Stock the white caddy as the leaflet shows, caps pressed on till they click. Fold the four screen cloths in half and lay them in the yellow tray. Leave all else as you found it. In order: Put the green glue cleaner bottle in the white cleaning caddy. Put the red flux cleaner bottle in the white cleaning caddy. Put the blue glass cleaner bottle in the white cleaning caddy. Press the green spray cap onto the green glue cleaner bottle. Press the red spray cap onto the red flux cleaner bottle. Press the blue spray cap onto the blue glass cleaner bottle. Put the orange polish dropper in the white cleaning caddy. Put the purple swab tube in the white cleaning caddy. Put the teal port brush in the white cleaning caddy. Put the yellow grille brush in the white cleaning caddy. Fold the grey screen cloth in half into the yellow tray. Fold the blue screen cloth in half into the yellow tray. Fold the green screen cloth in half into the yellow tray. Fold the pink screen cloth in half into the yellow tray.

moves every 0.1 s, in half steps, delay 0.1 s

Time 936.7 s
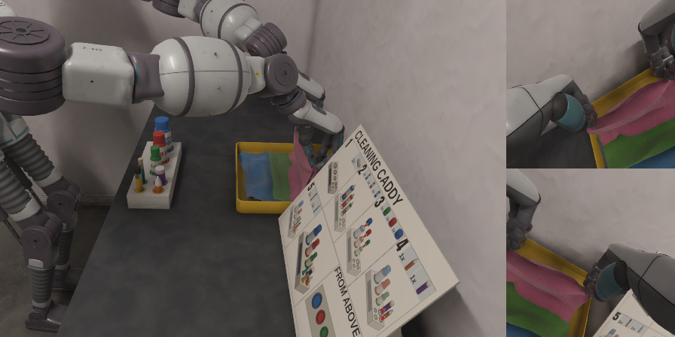C533 R544624448506600500600494503000t522550653i532563655m507562654e416553390 L542623497504600500400504497000t520451654i530436655m506439654e438556585

R483482500501500496500 L483482500501500496500
R483482500 L482482498501500496500
R483482500499500496500 L483482500501500496500
R481482500501500496500 L484482501501500496500
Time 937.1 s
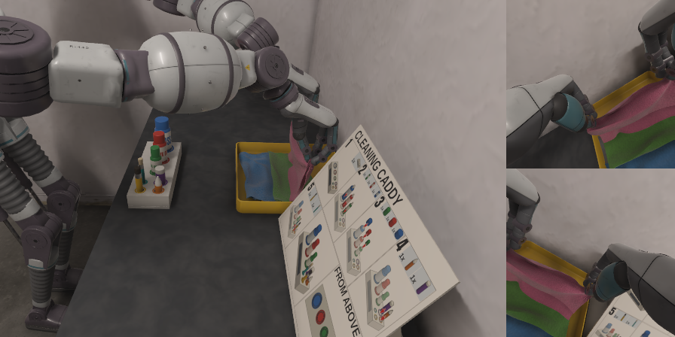C533 R541620447509600500600491503000t522550653i532563655m507562654e413552386 L538619497508600500400508497000t520451654i530436655m506439654e438556589

R479484501501500496500 L481484500501500496500
R480484498 L480484498501502496500
R480484498501500497500 L481484500501500496500e498492518
R480484498501500496500 L481486500501500496500e500492517
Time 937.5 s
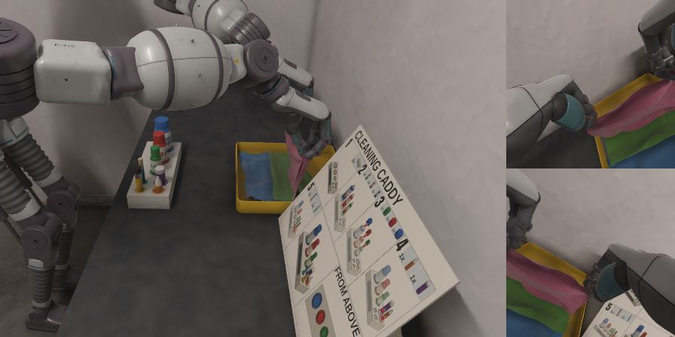C533 R537617447511599500599489503000t522550653i532563655m507562654e410552383 L535615497511599500401511497000t520451654i530436655m506439654e437555592

R481484500 L480486498499500496500e499494515
R483488500499500498500 L480488498499500496500
R487486500501500497500 L487486500
R489492499501500497500 L489492499501500497500
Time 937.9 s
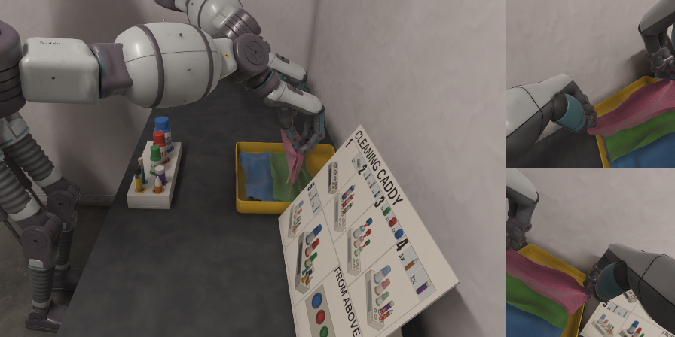C533 R534613447514599500599486503000t522550653i532563655m507562654e407551379 L531612496515599500401515497000t520451654i530437655m506439654e437554596

R491496499 L491496499
hold
hold
hold
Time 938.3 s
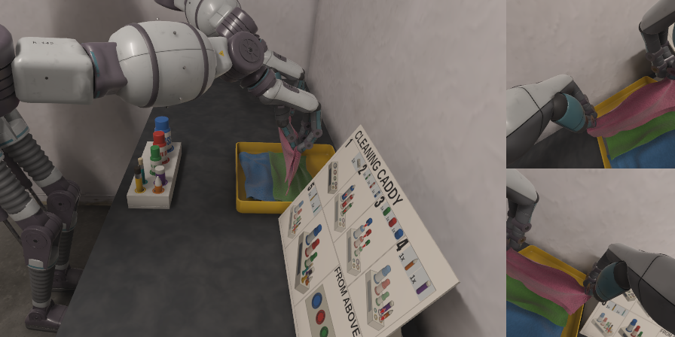C533 R532613447515599500599485503000t521550653i532563655m507562654e405550378 L530611496516599500401516497000t520451654i530437655m506439654e437554597

hold
hold
hold
hold
